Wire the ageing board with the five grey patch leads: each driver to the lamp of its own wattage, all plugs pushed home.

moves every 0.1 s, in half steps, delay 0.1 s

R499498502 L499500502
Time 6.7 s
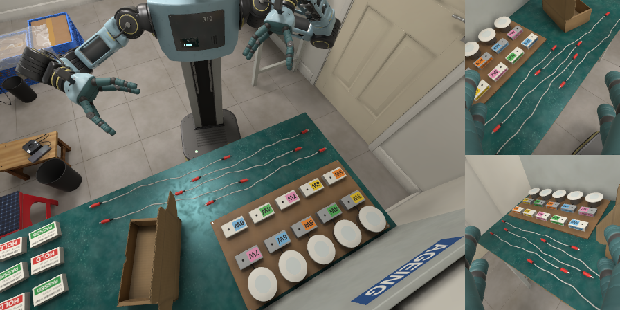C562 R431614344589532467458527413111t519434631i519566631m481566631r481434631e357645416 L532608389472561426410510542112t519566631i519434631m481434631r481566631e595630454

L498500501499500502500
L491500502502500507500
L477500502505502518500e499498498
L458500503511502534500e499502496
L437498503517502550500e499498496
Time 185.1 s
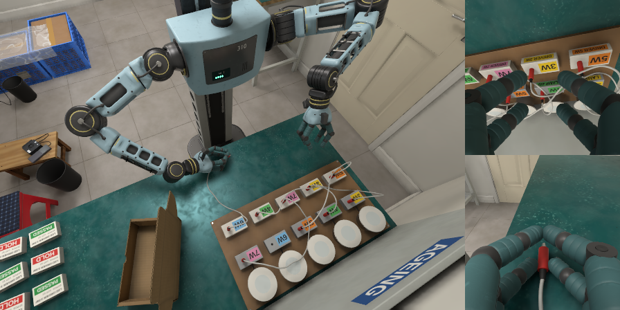C562 R498692353578536551554500416000t519493632i519508632m481513632r481488632e394635351 L577661349511587452598500522028t519522631i519478631m481478631r481522631e615599437

R499450502m500494499r500504499
R499468502i500501500r500505499
R500482500m500494498
Rm500493498r500506499
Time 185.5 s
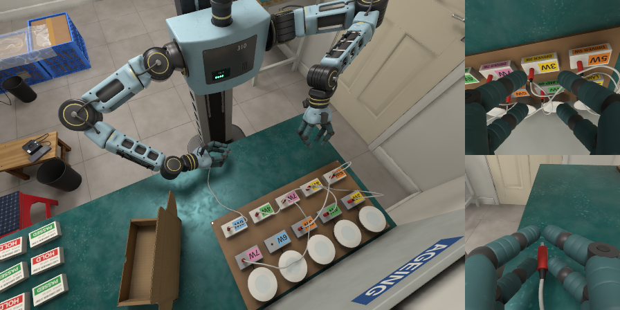C562 R498686353578536551554500416001t519491631i519509631m481512632r481488632e392632352 L577661350511587452598500522028t519522631i519478631m481478631r481522631e615599437

Rr500507498
Rm500492498
Rm500492497r500508497
hold
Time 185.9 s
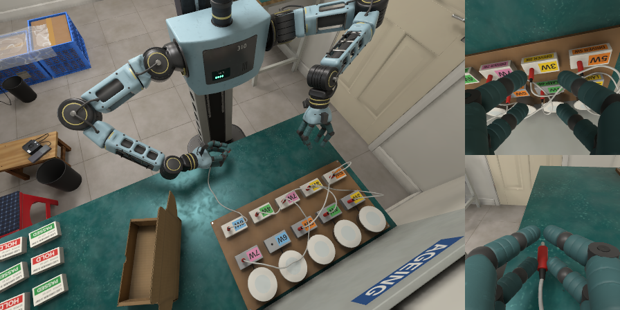C562 R498686353578536551554500416002t519491631i519509631m481512633r481488632e392632352 L577661349511587452598500522028t519522631i519478631m481478631r481522631e615599437

Rm500491496r500509496
R498500501
Rm500491496r500510496
Rm500490495r500510496
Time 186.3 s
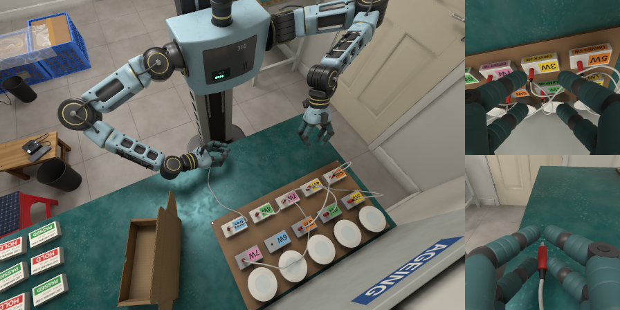C562 R498686353578536551554500416002t519491631i519509631m481511632r481488632e392632352 L577661349511587452598500522028t519522631i519478631m481478631r481522631e615599437

hold
Rr500511495
Rm500489495
Rr500511495
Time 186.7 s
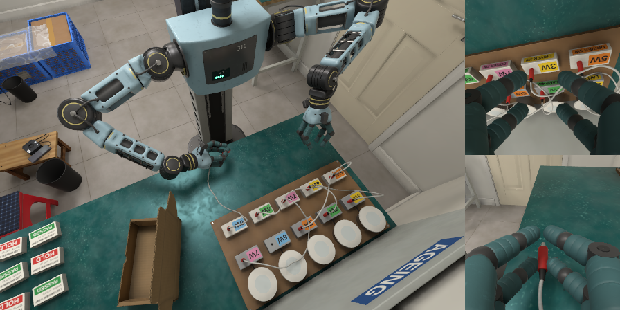C562 R498686353578536551554500416002t519491631i519509631m481512632r481489632e392632352 L577661349511587452598500522028t519522631i519478631m481478631r481522631e615599437

Rm500488495r500511495
Rr500512495 B500502498
B501507495
Rm500487495r500513495 B501508494
Rm500487494
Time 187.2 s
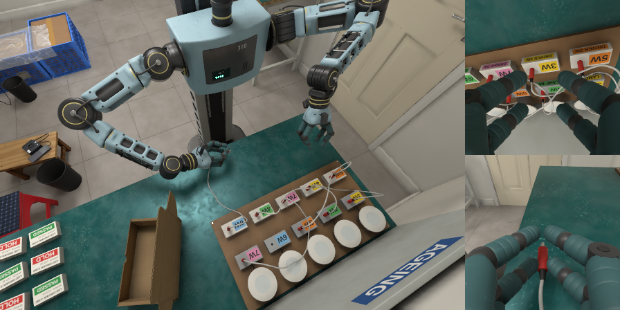C562 R499686354579536550553500415002t519491631i519509631m481511632r481489632e393632354 L578661349510587452598500521028t519522631i519478631m481478631r481522631e617599436

Rm500486494r500513494
Rr500514494
Rm500485494
hold
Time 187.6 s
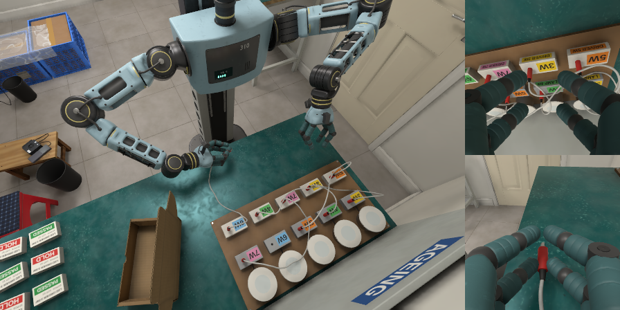C562 R499686354579536550553500415002t519491631i519509631m481511632r481489632e393632354 L578661349510587452598500521028t519522631i519478631m481478631r481522631e617599436

Rr500515494
Rm500484493
Rr500515493
Rr500516493
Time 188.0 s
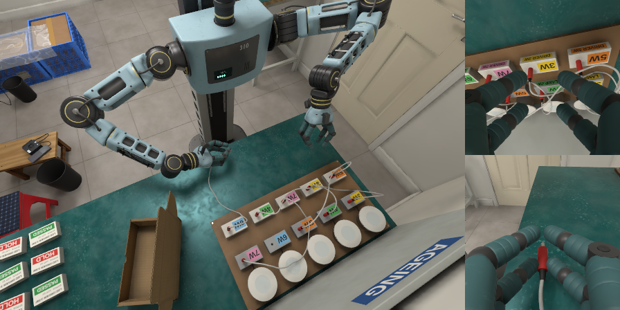C562 R499686354579536550553500415002t519491631i519509631m481511632r481489632e393632354 L578661349510587452598500521028t519522631i519478631m481478631r481522631e617599436

hold
Rm500483492
hold
Rm500482492r500517492
hold
R502490499498498501500 L501496504
R504480493493496504500m500482492r500518492 L505490505
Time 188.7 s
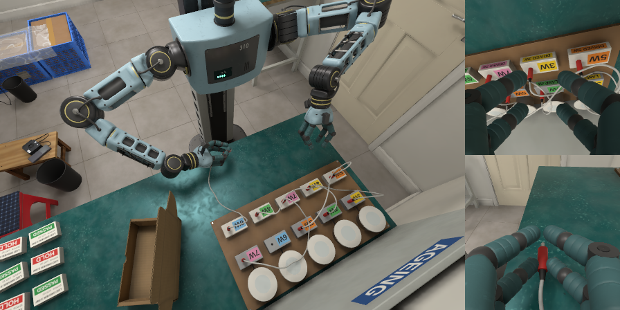C562 R499686354579536550553500415002t519491631i519509631m481511632r481489632e393632354 L578661349510587452598500521028t519522631i519478631m481478631r481522631e617599437

R512458480483490510500m500481491 L509480511
R519440468473486515500r500518491 L516470517
R529426454466482520500r500519491 L519464520
R536422444461480522500m500480491 L523460523
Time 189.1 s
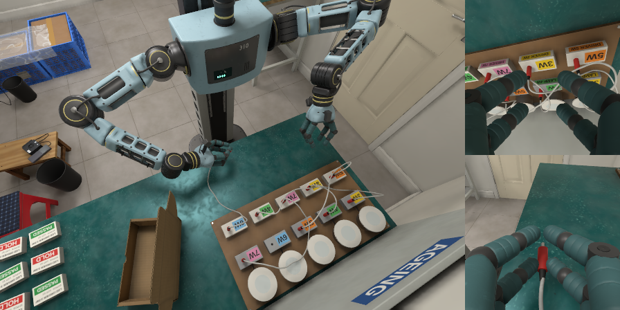C562 R501680350574545550558496419002t519491631i519509631m481511632r481489632e395630352 L580658351510587452598500521028t519522631i519478631m481478631r481522631e618599440

R541424432460480524500 L525458523
R543428427460480524500m500480491r500520491 L527458524
R546434423458480524500m500480490r500520490 L528458526
R546440421458478524500m500479490 L530460527
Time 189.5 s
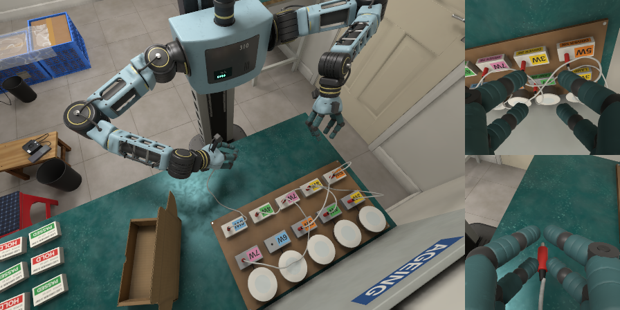C562 R507668339561564547568488428002t519491631i519509631m481511632r481489632e405631342 L584652354510587452598500521028t519522631i519478631m481478631r481522631e619600447

R549448418458478524500r500521490e601476434 L529462529
R552456417458478524500m500479489 L529464529
R552464415458478524500 L531466531
R553470413458478524500r500522489 L533468532
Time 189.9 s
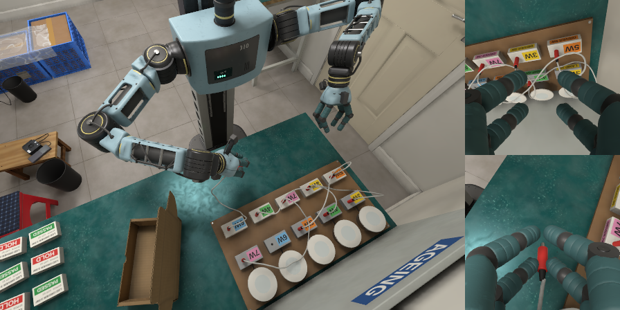C562 R514661325546581537579483441002t519491631i519509631m481511632r481489632e421627332 L589646358510587451598500521028t519522631i519478631m481478631r481522631e619603453

R553478411458478524500m500478489 L535472532
R553484411458478524500 L533476532
R553492411458478524500 L528482526
R553498411458478524500m500478488r500523488 L521488520
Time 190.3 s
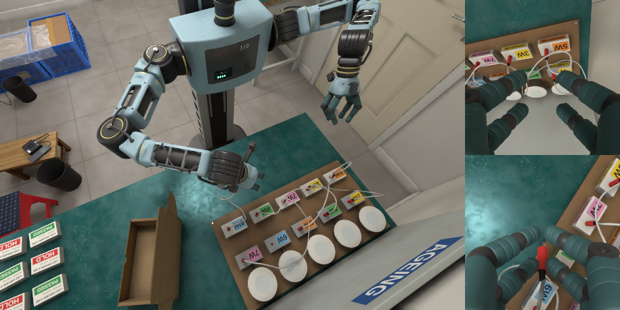C562 R522657310530593523587483455002t519491631i519509631m481511632r481489632e439621327 L595641363510587452598500521028t519522631i519478631m481478631r481522631e619607460

R553508411458478524500 L511492513
R551516410456478523500
R551526412456478523500m500477488r500524488e610474514
R548534416456476523500
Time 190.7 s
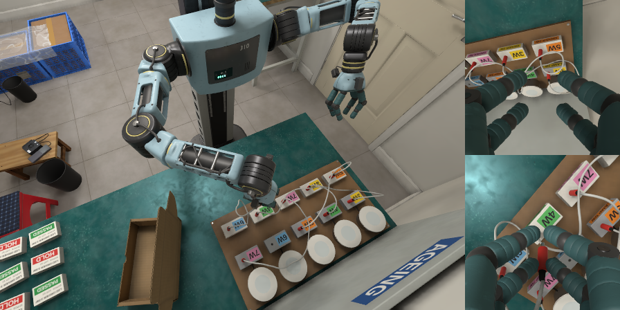C562 R531659295516599505594487469002t519491631i519509631m481510632r481489632e457617327 L597640365510587452598500521028t519522631i519478631m481478631r481522631e619608461

R547546419456476523500
R543556425456476523500m500477487r500524487
R536568435458478524500r500525487
R529576446459478522500
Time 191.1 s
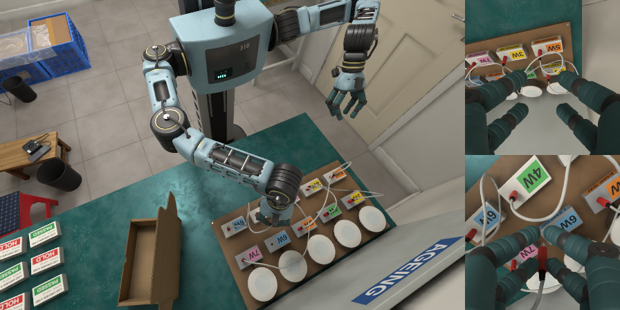C562 R538666282503599484598494483002t519491631i519509631m481510631r481489632e472617331 L597640365510587452598500521028t519522631i519478631m481478631r481522631e619608461

R521572462466480520500m500476487 L498498501
R512560478474484514500r500525486
R505540491483490508500r500526486
hold
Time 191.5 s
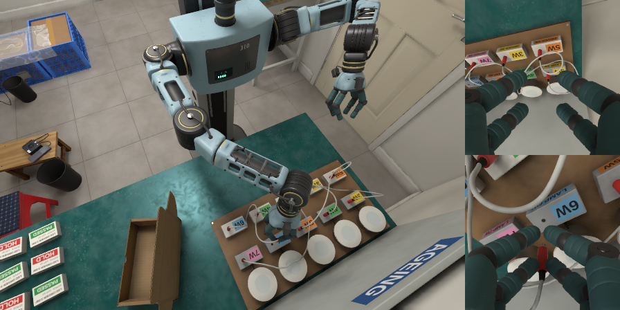C562 R541676275495594467600503493002t519491631i519509631m481510631r481489632e479621334 L597640365510587452598500521028t519522631i519478631m481478631r481522631e619608461

hold
Rm500475486r500526485
Rr500527485
hold
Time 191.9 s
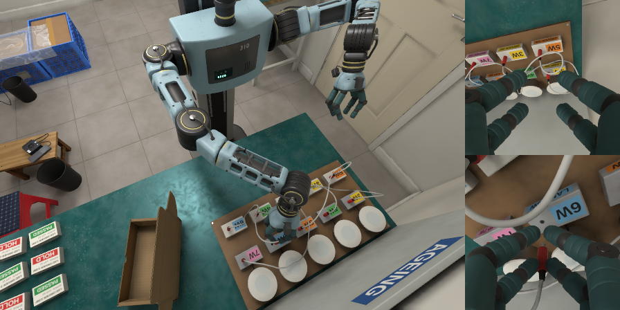C562 R542678275495593464600504494002t519491631i519509631m481510631r481489632e479622334 L597640365510587452598500521028t519522631i519478631m481478631r481522631e619608461

hold
hold
R494500500 L494498500
Rm500474485r500528484
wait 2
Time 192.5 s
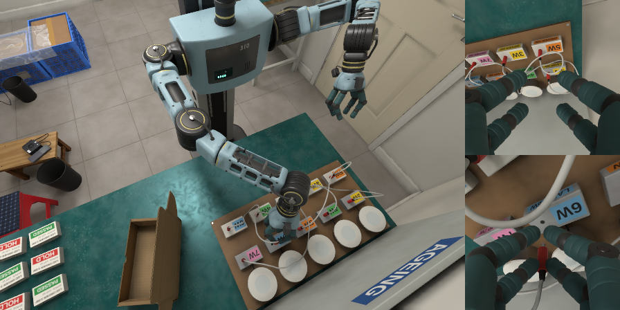C562 R541678275495593464600504494002t519491631i519509631m481510631r481489632e478622334 L597640365510587452598500521028t519522631i519478631m481478631r481522631e619607461

R495498503
hold
Rr500529483
hold
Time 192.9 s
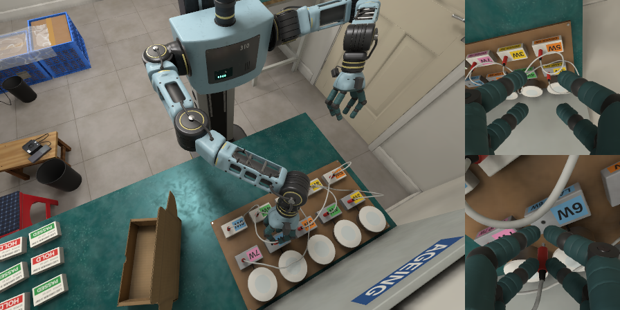C562 R541678275495593464600504494002t519491631i519509631m481510631r481489632e478622334 L597640365510587452598500521028t519522631i519478631m481478631r481522631e619607461

R496508501
R496528501501500498500m500473484
R495544503501500496500r500529482
R495550503r500530482
R495544503
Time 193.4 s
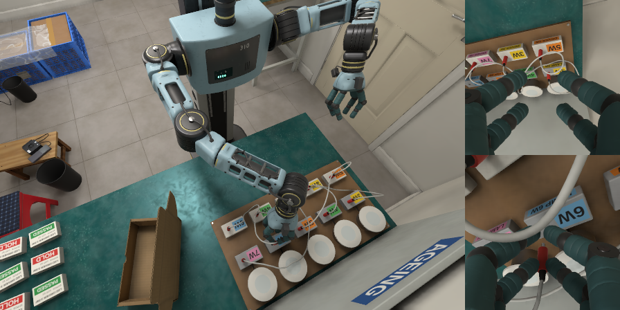C562 R541683275496593465600502494002t519491631i519509631m481510631r481490631e477624334 L597640365510587452598500521028t519522631i519478631m481478631r481522631e619607461

R496534501
R498528501
R498522501m500472484
R498518501m500472483
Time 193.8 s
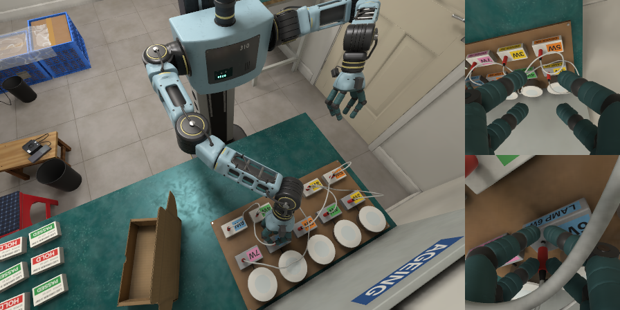C562 R541688275496593464600502494002t519491631i519509631m481510631r481490631e478627334 L597640365510587452598500521028t519522631i519478631m481478631r481522631e619607461

Rr500531482
L497500497
Rr500531481
Rm500471483
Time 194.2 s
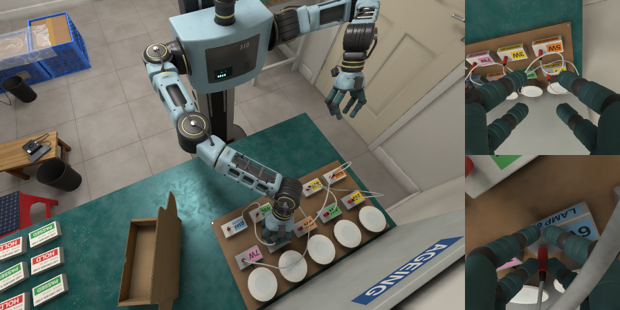C562 R541689275496593464600502494002t519491631i519509631m481510631r481490631e478627334 L597640365510587452598500521028t519522631i519478631m481478631r481522631e619607461

hold
Rt500505500i500495500m500482491r500520490 L498498499
R495508503502494501500t500503499i500495498m500490496r500510496
R493506502502488501500t500504498i500493497m500489495r500511495
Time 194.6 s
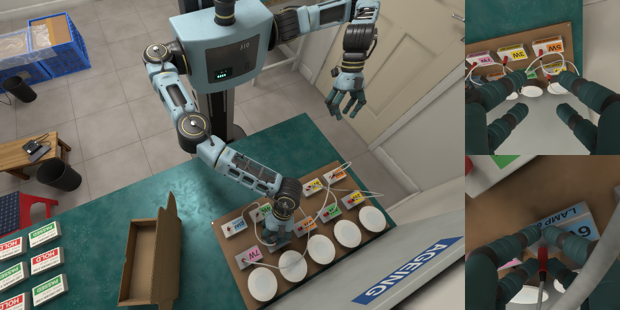C562 R541689275496593464600502495000t519493631i519507631m481511631r481490631e478627334 L597640365510587452598500521028t519522631i519478631m481478631r481522631e619607461

R493502502502494501500t500500499i500498498m500492497r500507497
R496494501502504499500t500496500i500504500m500499499r500501499
R498480499t500492501i500509501m500503500r500496500e507484504
R499466498501506496500i500509501m500504500r500495500
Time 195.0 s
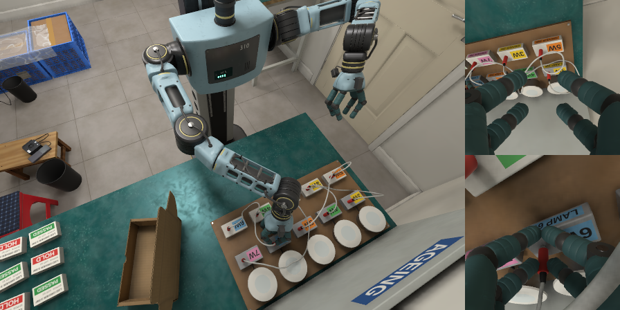C562 R541688275497593465600502495007t519487631i519511631m481513631r481487631e477627334 L597640365510587452598500521028t519522631i519478631m481478631r481522631e619607461

R497466497t500495500r500495500
Ri500503500r500498500
hold
R498496501
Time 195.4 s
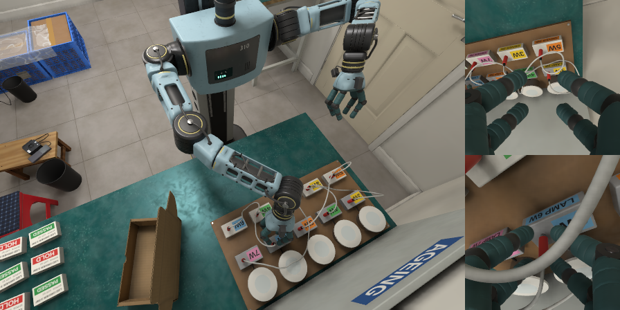C562 R541685274498593464600500494015t519484631i519515631m481516631r481484631e476624333 L596640365510587452598500521028t519522631i519478631m481478631r481522631e619607461

hold
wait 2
R498502499t500505500i500495500m500494500r500505500
R499506498
R499508498t500505500i500494500m500494500r500505500
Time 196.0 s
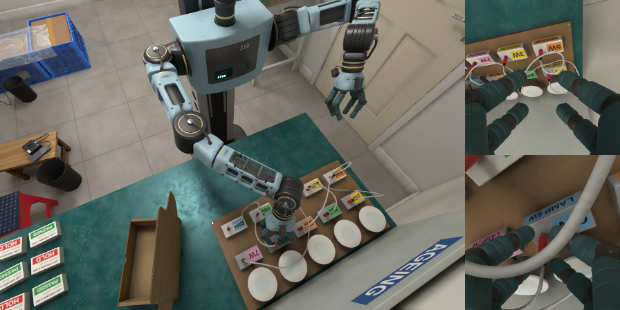C562 R541685274498593465600500494008t519488631i519512631m481512632r481487631e477625333 L597640365510587452598500521028t519522631i519478631m481478631r481522631e619607461

Rt500505500i500494500m500494500r500505500
Rt500505500i500494500m500494500r500505500
Rt500505500i500495500m500499500r500501500
Rt500505500i500494500
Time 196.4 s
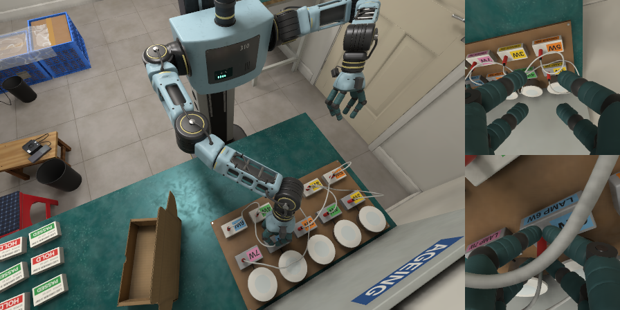C562 R541685274498593464600500494000t519493631i519507632m481509632r481490632e477625334 L597640365510587452598500521028t519522631i519478631m481478631r481522631e619607461

Rt500506500i500494499r500500499
Rt500506499i500493499m500499499
Rt500504497i500492496m500492497r500507497
Rt500507495i500487493m500487494r500512495
Rt500511495i500482491m500483493r500517494
Rt500511495r500516494
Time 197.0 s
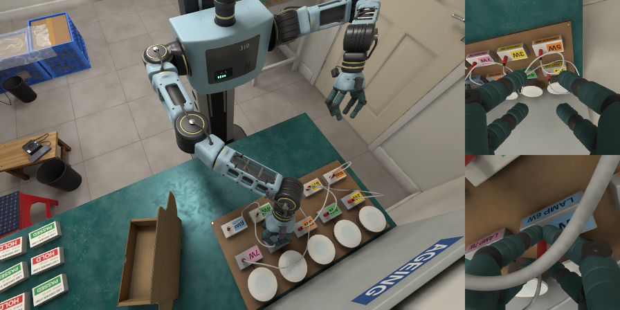C562 R541686274498593464600500494000t519494631i519506632m481508631r481490631e477625334 L597640365510587452598500521028t519522631i519478631m481478631r481522631e619607461

R498502501i500484492
R498508501r500515493
R497514503
R497520503
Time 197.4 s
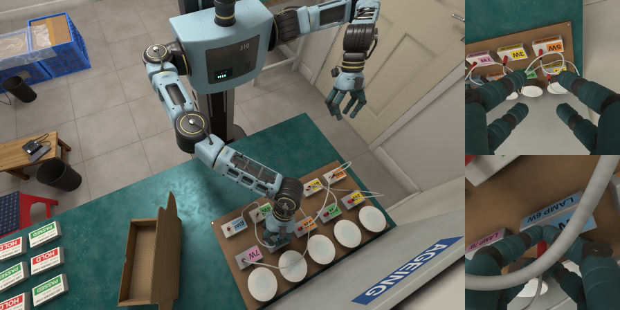C562 R541686274498593464600500494000t519495631i519506632m481508632r481491631e478625334 L597640365510587452598500521028t519522631i519478631m481478631r481522631e619607461

R496524505
R495528505
R495530503
R495530503t500507497i500488494m500489495r500509496
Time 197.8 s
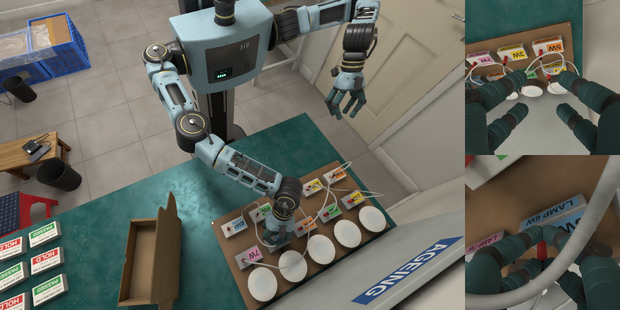C562 R541687275498593463600500495000t519495631i519506632m481508632r481492631e477626334 L596640365510587452598500521028t519522631i519478631m481478631r481522631e619607461

hold
Rr500510497
R494512498t500504498i500492496m500493497r500507498
R494500498t500494499i500503498m500503499r500498500
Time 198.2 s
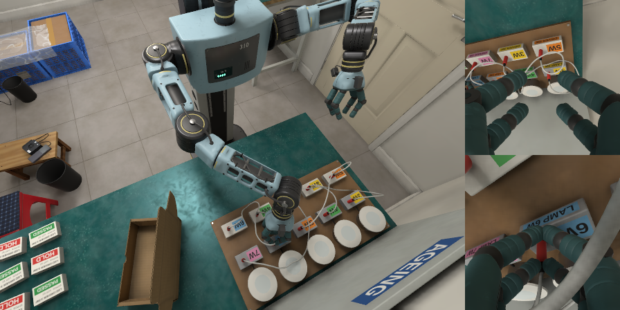C562 R541688275498593463600500494000t519495632i519506632m481508631r481491631e477627334 L596640365510587452598500521028t519522631i519478631m481478631r481522631e619607461

R494494498t500486499i500513498m500512500r500489500
R496490499t500485499i500516499m500514500r500487500
Rt500489500i500513500m500514500r500487500
Rm500507500r500494500
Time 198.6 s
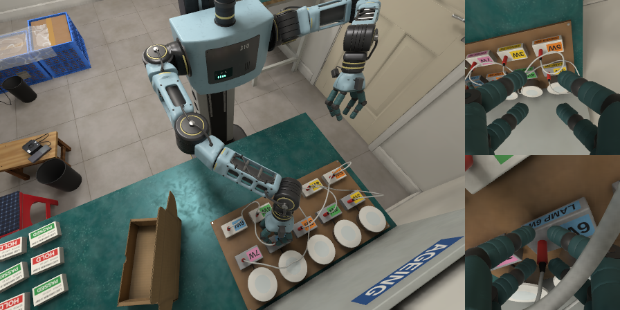C562 R541688274498593464600501494020t519481631i519518631m481518631r481481631e477626333 L597640364510587452598500521028t519522631i519478631m481478631r481522631e619607461

Rm500502500
hold
Rr500501500
hold
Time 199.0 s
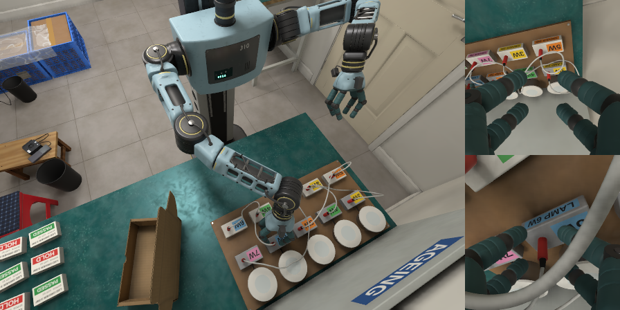C562 R541687274498593464600500494027t519478631i519522631m481523631r481477631e477626333 L597640365510587452598500521028t519522631i519478631m481478631r481522631e619607461

R496494501
R495480503
R492456506
R484424512
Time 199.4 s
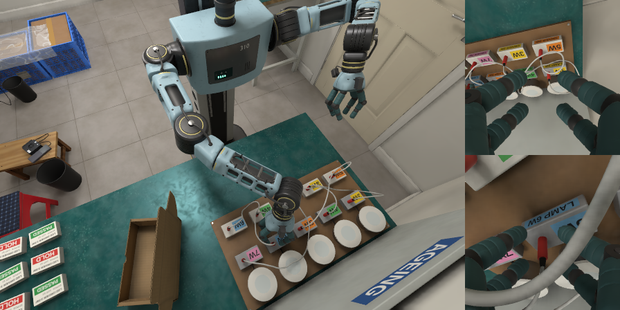C562 R541684275498593465600500494027t519478631i519522631m481522631r481478631e476625333 L597640365510587452598500521028t519522631i519478631m481478631r481522631e619607461

R469396521
R449382534e426436474
R429382547
R411394559
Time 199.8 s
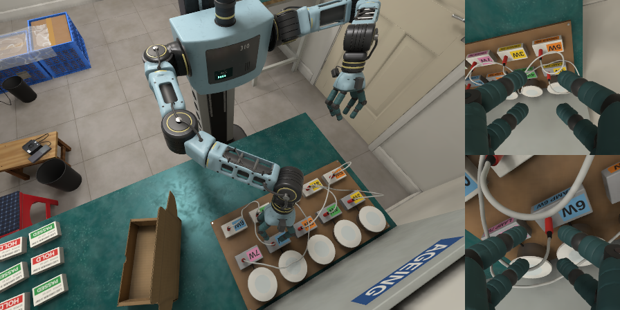C562 R536670278498593464600500495027t519478631i519522631m481522631r481478631e465616329 L597640365510587452598501521028t519522631i519478631m481478631r481522631e619607461

R399408568
R390422576
R385432579
R385444580e381478509
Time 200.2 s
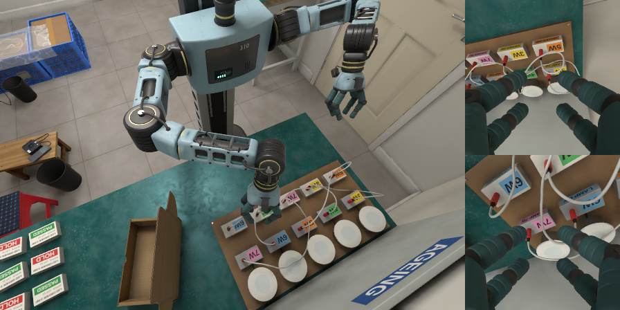C562 R519654290498593464600500495027t519478631i519522631m481522631r481478631e445610327 L597640365510587452598501521028t519522631i519478631m481478631r481522631e619607461

R392454576e394482515
R412468563
R436478545
R464488525
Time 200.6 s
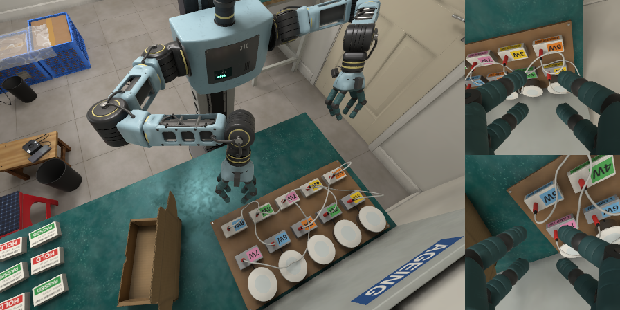C562 R506648300499593463600499495027t519478631i519522631m481522631r481478631e430607330 L596640365510587452598500521028t519522631i519478631m481478631r481522631e619607461

R482494512
hold
hold
hold
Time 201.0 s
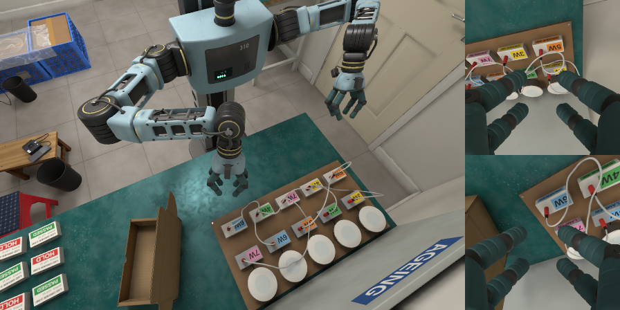C562 R503647302498593464600500495027t519478631i519522631m481522631r481478631e429607330 L597640365510587452598500521028t519522631i519478631m481478631r481522631e619607461

hold
hold
hold
hold
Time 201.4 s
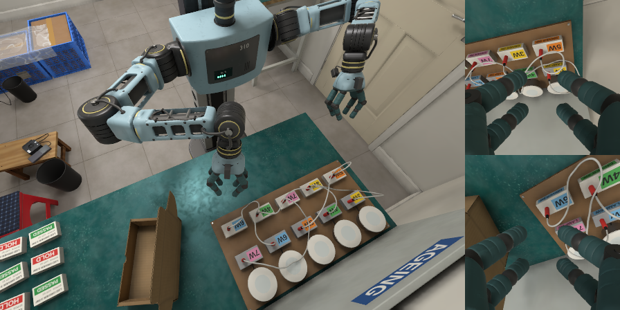C562 R503647302498593465600500494027t519478631i519522631m481522631r481478631e429607330 L596640365510587452598500521028t519522631i519478631m481478631r481522631e619607461

hold
hold
hold
hold
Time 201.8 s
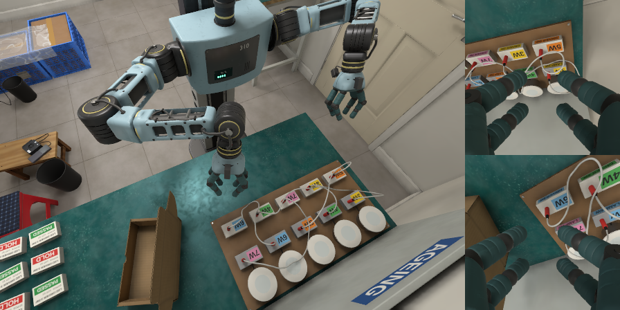C562 R503647302498593465600500494027t519478631i519522631m481522631r481478631e429607330 L596640365510587452598500521028t519522631i519478631m481478631r481522631e619607461

done
